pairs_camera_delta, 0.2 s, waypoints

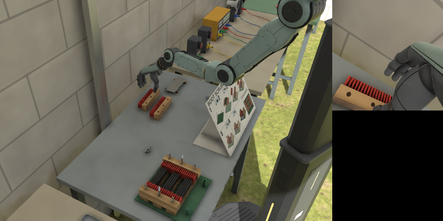R -97 -126 1770, -6 78 62, -86 -36 37, 67, tips 19 13 149, 27 99 150, 5 99 150, -16 100 146. Base. Camera 1942, 1 -78 -63

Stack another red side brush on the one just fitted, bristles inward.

position x=+0 y=+15 z=+11 rotation rx=+0.6 ry=-3.1 rz=-5.5 grip=-1 thumb thumb_x=+0 thumb_y=+0 thumb_z=+0 index index_x=+0 index_y=+0 index_z=+0 middle middle_x=+0 middle_y=+0 middle_z=+0 ring ring_x=+0 ring_y=+0 ring_z=+0 | base forward=+0 left=+0 turn_left=+0.0
